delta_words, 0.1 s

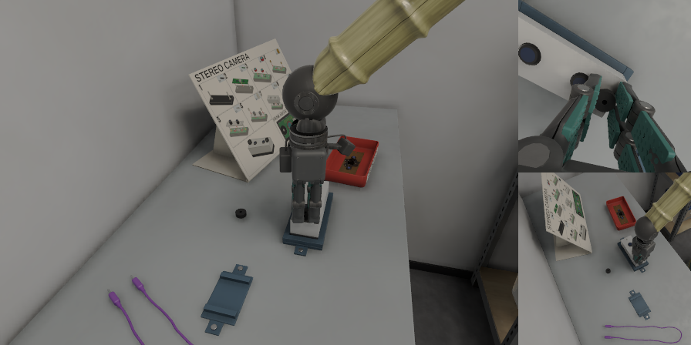R 70 419 518, -1 100 0, -4 0 -100, 20. Camera 498, -3 54 84, 100 5 0

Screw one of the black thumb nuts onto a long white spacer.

R down 1 cw 2 close 4
